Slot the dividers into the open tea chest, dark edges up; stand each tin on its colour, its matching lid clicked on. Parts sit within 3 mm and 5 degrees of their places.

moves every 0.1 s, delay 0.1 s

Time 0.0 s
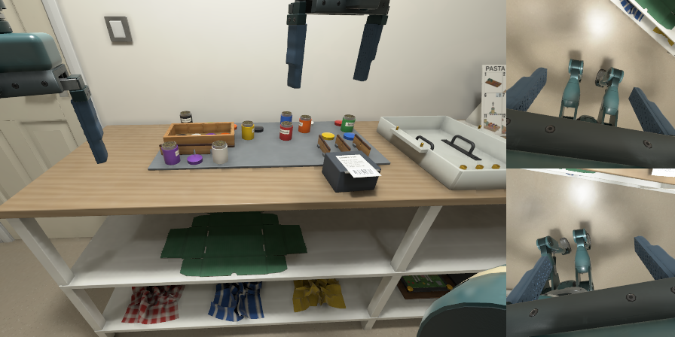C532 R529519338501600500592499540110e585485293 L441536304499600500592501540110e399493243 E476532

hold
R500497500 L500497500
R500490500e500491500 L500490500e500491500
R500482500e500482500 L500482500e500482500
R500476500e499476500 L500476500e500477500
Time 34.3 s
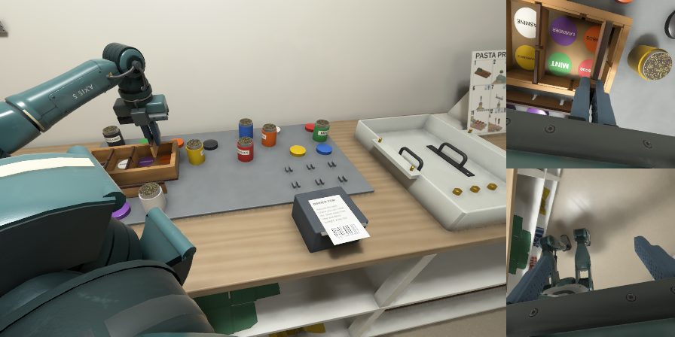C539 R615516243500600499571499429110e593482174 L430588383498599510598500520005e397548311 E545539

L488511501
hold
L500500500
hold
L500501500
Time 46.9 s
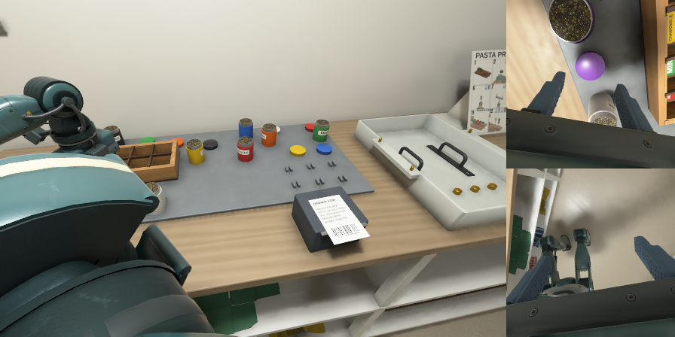C539 R615516243500600499571499429110e593482174 L418596343500600500532500595066e386544275 E545539

L499538500e501509500
L500533500
L500523500
L500511500
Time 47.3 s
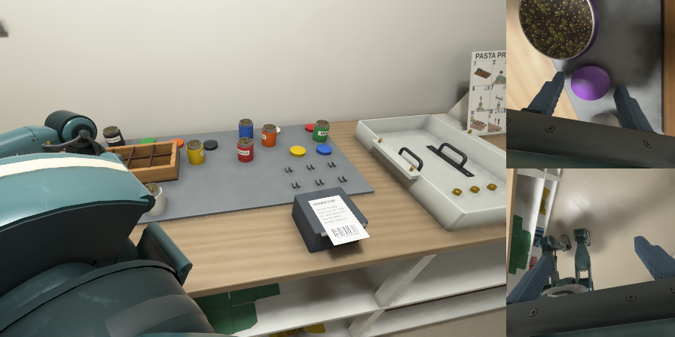C539 R615517243500600499571499429110e593482174 L418610343500600500532500595066e387547275 E545539

hold
L500500500
L500500500500500500474
hold
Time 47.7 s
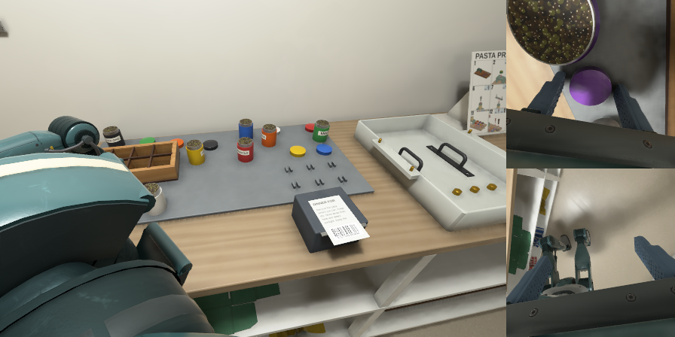C539 R615517243500600499571499429110e593482174 L418611343500600500532500595058e387547275 E545539

hold
hold
hold
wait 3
L500487500
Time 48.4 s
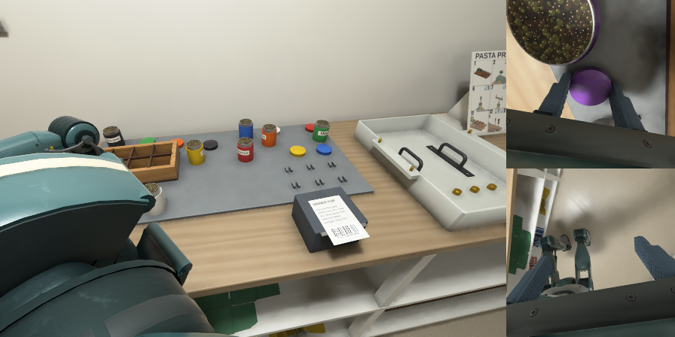C539 R615517243500600499571499429110e593482174 L418611343500600500532500595051e387547275 E545539

L499473500e499497496
L496459499e499496495
L492454498500501500500e500495497
L487460497500504500500
